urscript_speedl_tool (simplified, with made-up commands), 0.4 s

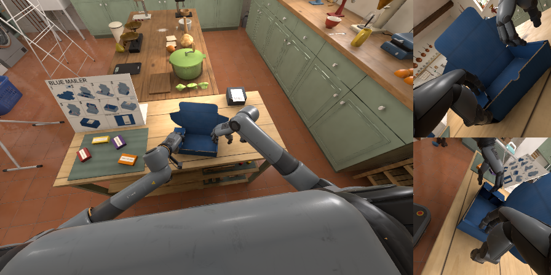R 83 628 360, 13 99 -2, -97 13 22, 50, tips 17 13 124, 27 80 124, 6 78 122, -16 81 121. L -144 638 341, -1 96 26, -30 25 -92, 48, tips 16 -15 124, 26 -79 124, 6 -79 125, -15 -79 121. Head -8 59. Camera 1493, 0 85 52, 100 0 0

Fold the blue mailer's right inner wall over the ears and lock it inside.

right: speedl(in_tool([0.000, 0.000, 0.000, 0.00, 0.00, 0.00]), a=5)
right: rq_move(109)
right: set_thumb([0.000, 0.000, 0.000])
right: set_index([0.000, 0.000, -0.002])
right: set_middle([0.000, 0.011, 0.005])
right: set_ring([0.000, 0.000, 0.000])
left: speedl(in_tool([-0.001, -0.001, -0.001, 0.00, 0.00, 0.00]), a=5)
left: rq_move(131)
left: set_thumb([0.000, 0.000, 0.000])
left: set_index([0.000, 0.000, 0.000])
left: set_middle([0.000, 0.000, 0.000])
left: set_ring([0.000, 0.000, 0.000])
set_head([0.00, 0.00])
